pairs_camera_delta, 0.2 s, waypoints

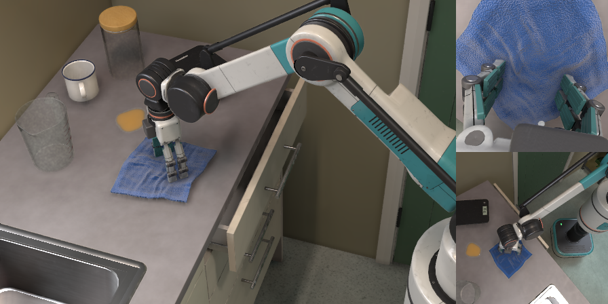R -138 23 1819, 6 72 69, -40 -62 68, 86. Camera 2198, -5 -72 -69

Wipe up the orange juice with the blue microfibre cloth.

position x=-1 y=+0 z=+2 rotation rx=+0.0 ry=+0.0 rz=-0.1 grip=-10
